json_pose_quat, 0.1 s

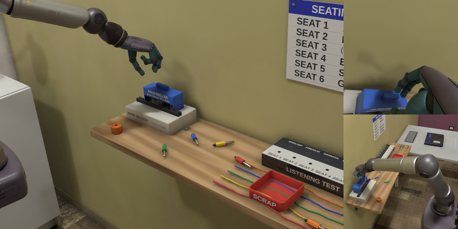R 633 49 177, 16 -6 -99, 91 -37 17, 26, tips 15 26 124, 24 67 125, 7 67 125, -10 40 66, -22 39 60. Base. Camera -115 -1101 701, 52 72 -45, 79 -61 -8
{"arm": {"position": [0.633, 0.049, 0.177], "rotation": [0.071, 0.827, 0.556, 0.048], "gripper": 0.026, "thumb": [0.015, 0.026, 0.124], "index": [0.024, 0.067, 0.125], "middle": [0.007, 0.067, 0.125], "ring": [-0.010, 0.040, 0.066], "little": [-0.022, 0.039, 0.060]}, "base": [0.000, 0.000, 0.000]}

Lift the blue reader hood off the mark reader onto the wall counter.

{"arm": {"position": [0.635, 0.048, 0.174], "rotation": [0.069, 0.817, 0.571, 0.046], "little": [-0.022, 0.039, 0.059]}}
